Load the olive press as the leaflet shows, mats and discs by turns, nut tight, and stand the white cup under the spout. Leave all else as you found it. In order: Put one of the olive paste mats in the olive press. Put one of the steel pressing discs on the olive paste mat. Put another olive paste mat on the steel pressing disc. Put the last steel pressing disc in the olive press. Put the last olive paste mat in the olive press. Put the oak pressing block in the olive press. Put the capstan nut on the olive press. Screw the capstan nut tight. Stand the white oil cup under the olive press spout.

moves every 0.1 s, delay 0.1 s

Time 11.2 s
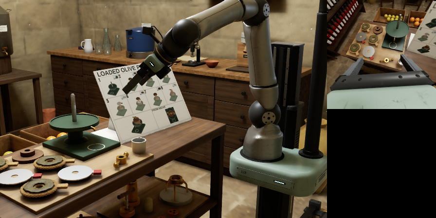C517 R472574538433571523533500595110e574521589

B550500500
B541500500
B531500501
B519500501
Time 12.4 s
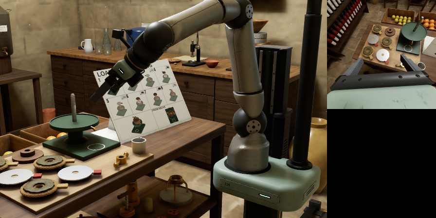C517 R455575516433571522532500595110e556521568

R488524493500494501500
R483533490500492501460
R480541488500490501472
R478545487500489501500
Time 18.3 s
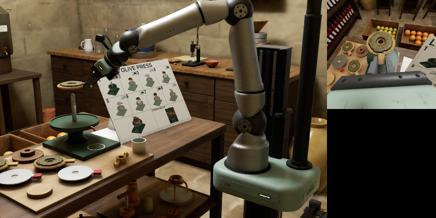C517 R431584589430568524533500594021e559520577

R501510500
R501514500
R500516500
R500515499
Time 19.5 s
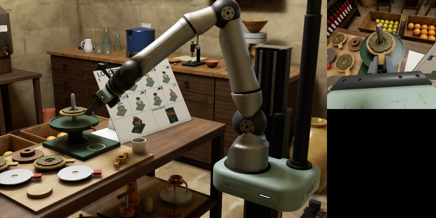C517 R431610589430567524533500594021e548522581

R500512499
R501506500
hold
R500501500
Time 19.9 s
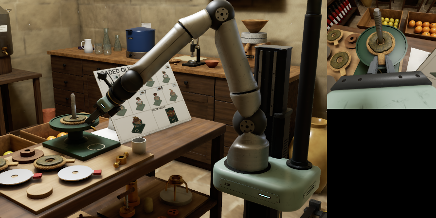C517 R431616589430567524533500594021e545523582

hold
R500501500500500499521
hold
hold
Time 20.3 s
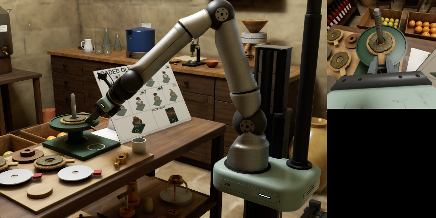C517 R431616589430568525533500594029e545523582

hold
R501500500
R504497499500500500500
R508492497500500500540
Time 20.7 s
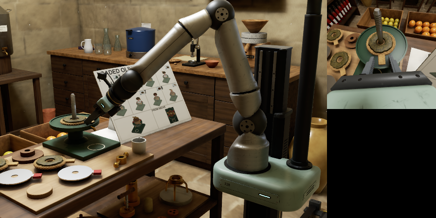C517 R431616589431568524533500594042e545523581

R513484490500501500540
R512480481500502500540
R497485469500503500528
R480495462500505500500
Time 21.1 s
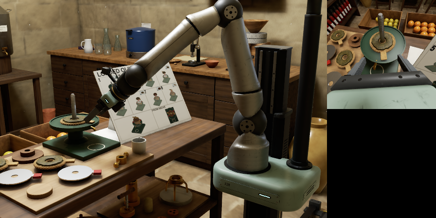C517 R436610584431567525534500594095e552521578

R472500458501506501500
R472500458501506501500
R472501458500506501500
R471503458500506501500e458519491
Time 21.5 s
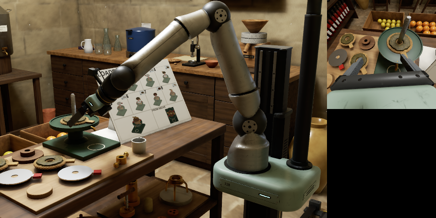C517 R425609567433567531542500591110e538525577

R472504458500505501500
R472506459500505501500
R472508459501506501500
R472511459501506501500
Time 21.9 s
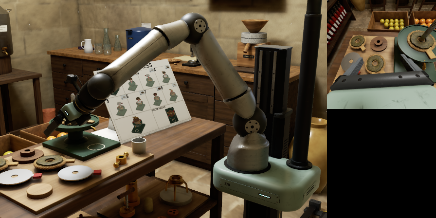C517 R412611548435566537550500587110e520535571

R473512459500505501500
R473513459500505501500
R473514460501506501500
R474516462501506501500
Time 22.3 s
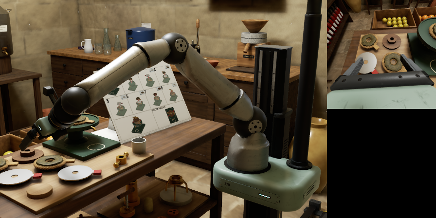C517 R400616531439566543557500582110e504550558

R478521470500505502500
R483526480500505502500
R489522491
R495515498500501501500
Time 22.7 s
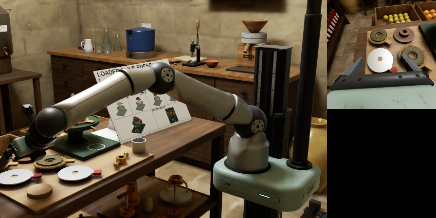C517 R390625518442565549565500576110e494571543

R498506502500501501500
R499503500
hold
hold
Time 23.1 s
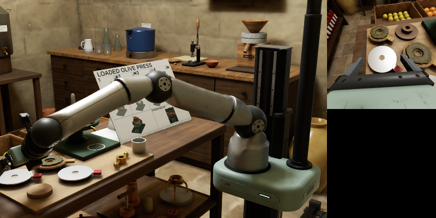C517 R388629517442564550566500575110e493574541

R498503502
R496508504
R493513506
R491515507
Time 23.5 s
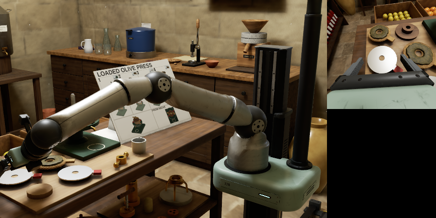C517 R387631518442564550566500575110e492575542

R492513507
R495510505
R498505502
hold
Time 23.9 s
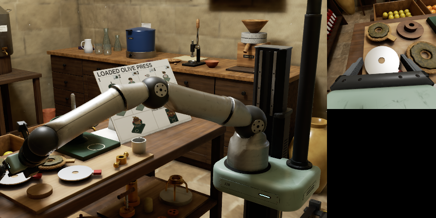C517 R384637521442564550566500575110e490579542

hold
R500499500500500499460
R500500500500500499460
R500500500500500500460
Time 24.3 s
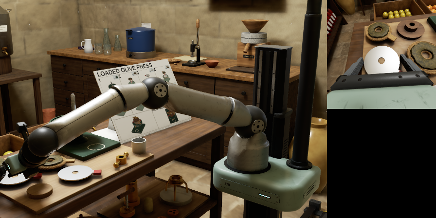C517 R384637521443565550566500575100e490580542

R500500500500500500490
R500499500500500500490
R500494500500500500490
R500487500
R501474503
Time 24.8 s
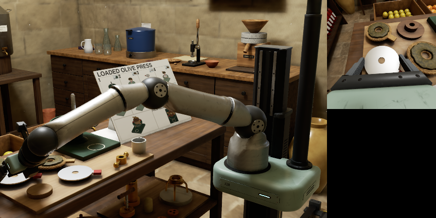C517 R384636521443565550566500575100e490579543

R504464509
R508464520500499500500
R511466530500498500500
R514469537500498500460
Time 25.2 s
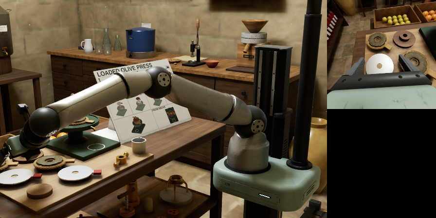C517 R386623525442564550565500576094e493570547

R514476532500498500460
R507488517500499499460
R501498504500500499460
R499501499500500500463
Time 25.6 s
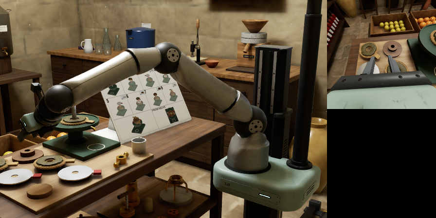C517 R391612538441564548563500578037e500555558

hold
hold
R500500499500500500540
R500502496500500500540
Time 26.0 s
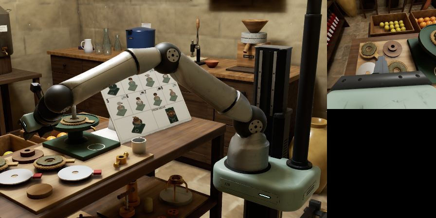C517 R391613538441564548563500578000e500555558

R499505491500500500540
R499509483500501500540
R499513475500502500540
R498517466500502500529
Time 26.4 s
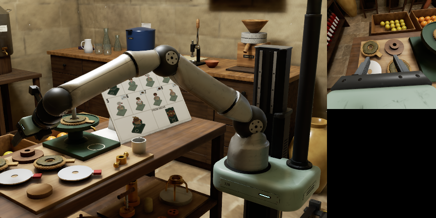C517 R391615533441564548563500577081e499558555

R497520464
R496523471500501500500
R496524482
R497519492500501500500
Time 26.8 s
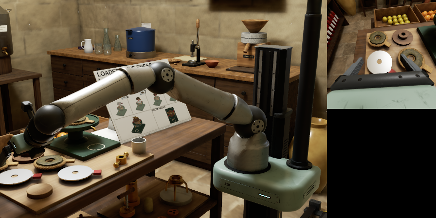C517 R389623519442565550565500576110e494570544

R498512498
R499506501
hold
hold
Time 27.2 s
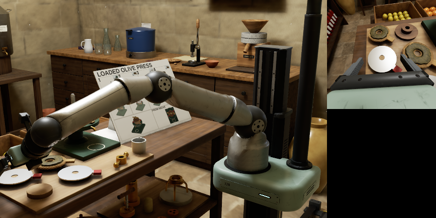C517 R388629517443565550566500575110e493575541

hold
R497503502
R495508504
R493513506
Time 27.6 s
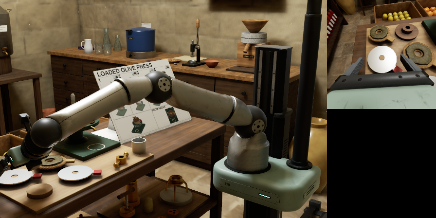C517 R388630518443565550566500575110e493575542

R491515507
R492513507
R495510505
R498504502
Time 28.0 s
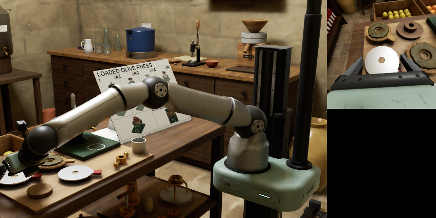C517 R384636521443565551566500575110e490579542

hold
hold
R500500500500500500460
R500500500500500500460
R500500500500500500460
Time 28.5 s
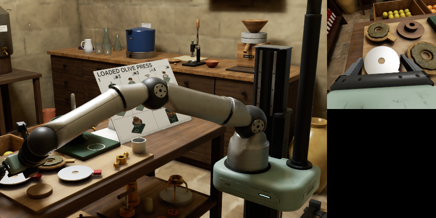C517 R384637521443565550566500575103e490580542

R500500500500500500490
R500500500500500500490
R500500500500500500490
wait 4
R500497500
R500494500
R500489500
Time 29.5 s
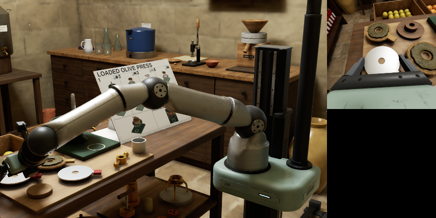C517 R384636521443565550566500575100e490579543

R500486500
R500487500
R500491500
R500495500
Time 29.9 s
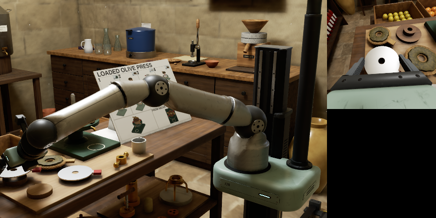C517 R384631521443565550566500575100e491578543

hold
hold
hold
R500493500
R500485501
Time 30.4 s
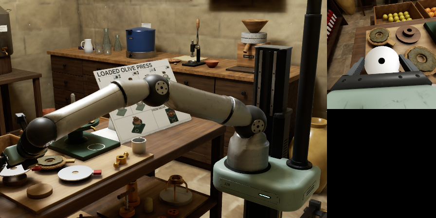C517 R384631521443565550566500575100e491577543

R502472505
R505463512
R511461525500499500500
R515466537500498500500
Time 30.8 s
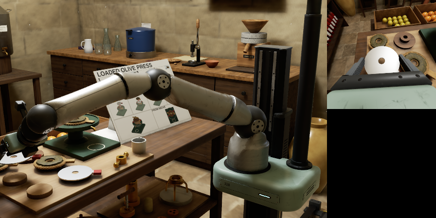C517 R385620524443565550566500575100e493572545

R517470543500497500500
R518473543500497500500
R518473544500497500500
R517473544500498499500
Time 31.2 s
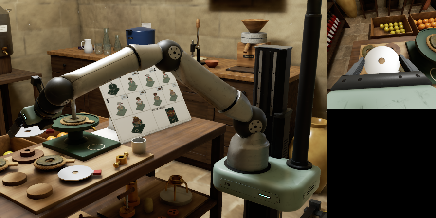C517 R392606541440564548563500578100e503551560

R518473544500498499500
R518473544500497500500
R518473545500497500500
R517475545500498500500
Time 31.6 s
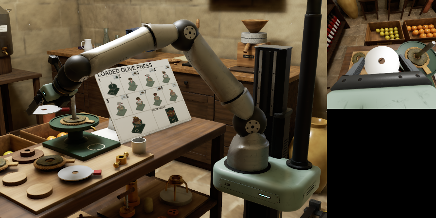C517 R401594561438564545559500581100e517537573

R518479546500498500500
R519484547500498499500
R519491545500498499500
R517497541500498500500
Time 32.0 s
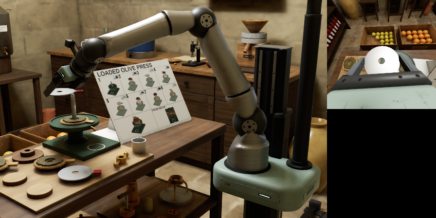C517 R409585581437564543556500583100e531528580

R512500530500498500500
R507500519
R503500508
hold
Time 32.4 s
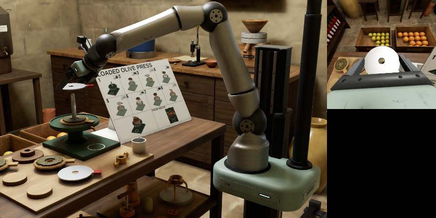C517 R415585595436565541554500584100e540525583

R500500500
hold
R500500500
R500506500
R500512500
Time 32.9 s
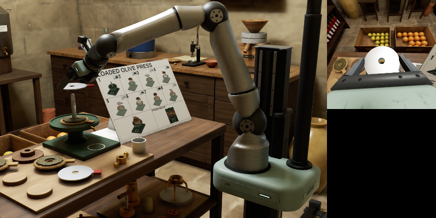C517 R415585595436565541554500584100e540525583

R500515500
R501515500e496502504
R501516500
R500517501
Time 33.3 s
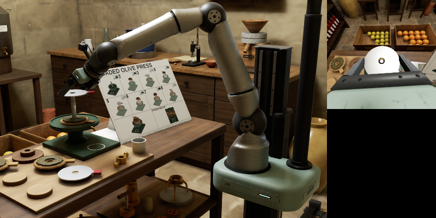C517 R415592595436565541554500584100e538526584

R500525500
R500533500
R500536499
R501534500
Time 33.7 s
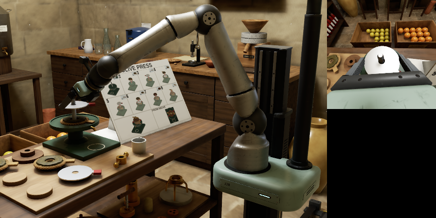C517 R415604595436565541554500584100e535527584

R501524500
R501515499
R500506500
hold
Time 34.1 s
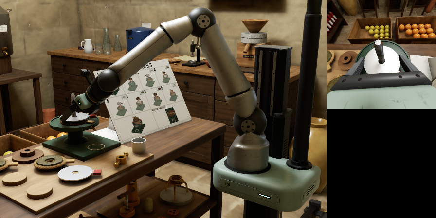C517 R415614595436565541554500584100e530529584

hold
hold
R501500500500500500510
hold
R500500500
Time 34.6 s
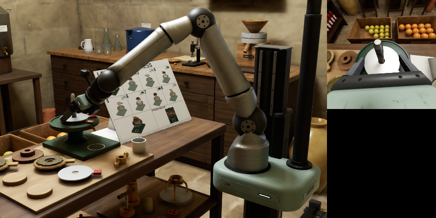C517 R415614595436565541554500584109e530530584

hold
R501500499
R504497497
R508492494500500500460
R512485487500499500460
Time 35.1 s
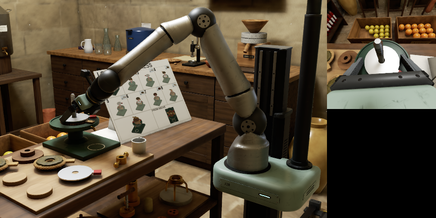C517 R416614595436565541554500584110e531529584

R512481479500497500490
R501487462500492500490
R483495451500487500460
R473504455500486500460e479510501
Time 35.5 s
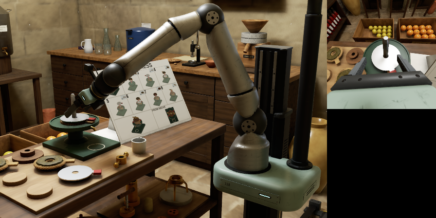C517 R419607585433564537549500587090e536527581

R473504455500486500460
R476504461500488500489
R486502478500493500500
hold
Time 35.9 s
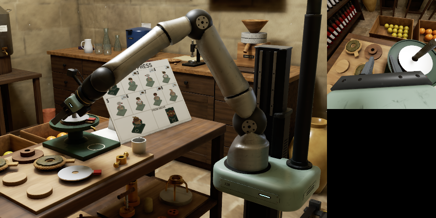C517 R407609566427564524531499595044e526531581

hold
hold
R496503495500498500500
R490507489500496500500
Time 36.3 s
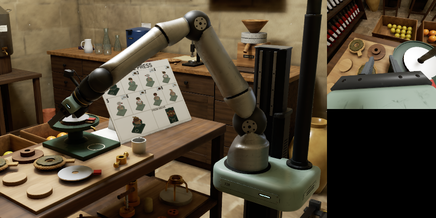C517 R406609565427564522529500596044e525532581

R480512480500492500500
R473517472500488500500
R468521466500486500500
R466523464500485500500
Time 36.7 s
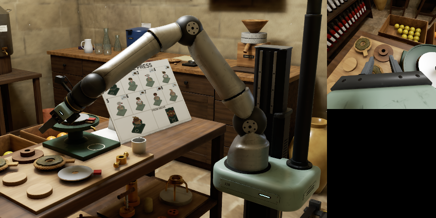C517 R398614557425565514517499598044e517537581

R469526467499484500500
R474527474499486501500
R483522485500490501500
R492516493500493501500
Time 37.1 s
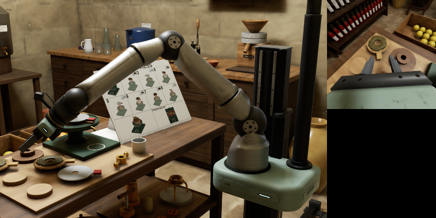C517 R384625543424565497495500600044e503549581

R498507499
hold
hold
R500500500
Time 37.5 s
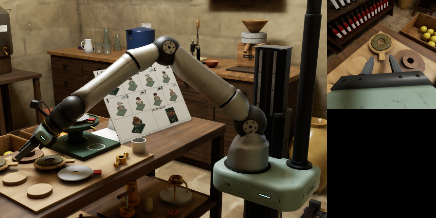C517 R382629541424564492489500599044e501552581

R499501500
R497504500
R494508500
R491512499
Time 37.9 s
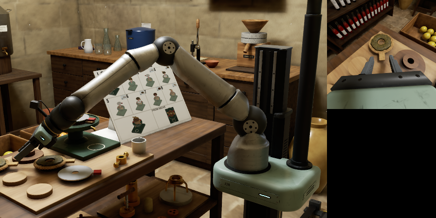C517 R381630542424564492489500599044e500553581

R489515499500500499500
R490514499
R492510500
R496505499
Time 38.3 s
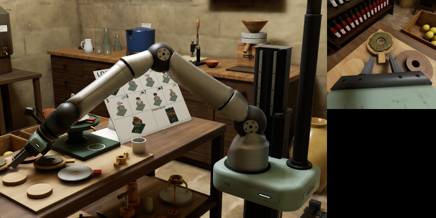C517 R377636541424565492489500599044e496559580

hold
hold
R500499501500500500460
R500500501500500500460
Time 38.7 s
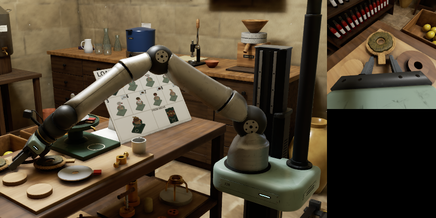C517 R376637541424565492489500599044e495560580

R500500500500500500463
hold
R500499500
R500494500
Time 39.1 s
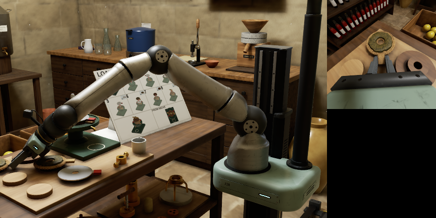C517 R376637541424565492489500599021e495560580

R501486501
R503473503
R507464506500501500500
R517461514500504500500
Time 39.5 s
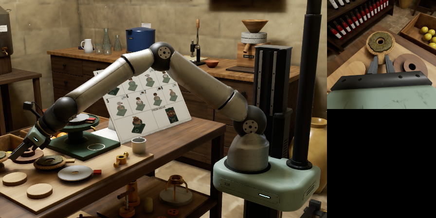C517 R377629542424565492489500599021e497557582

R526463522500506500500
R530465527500508500500e534467510
R531468528500508500500
R532469528500508500500
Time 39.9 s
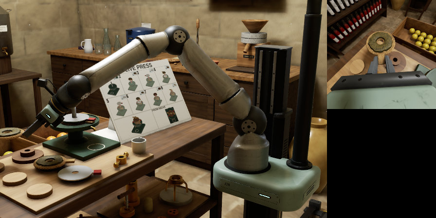C517 R389613552424565499499500600021e509544586

R532469529500508500500
R531469530500508500500
R532469530500508500500
R532469529500508500500
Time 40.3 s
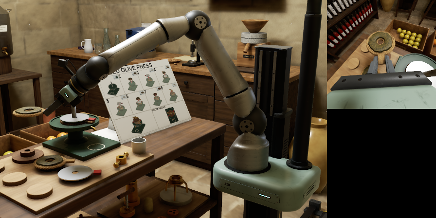C517 R403599564424564508511500599021e526532587

R532470530500508499500
R534474531500508499500
R536480533500508500500
R534489532500508500500
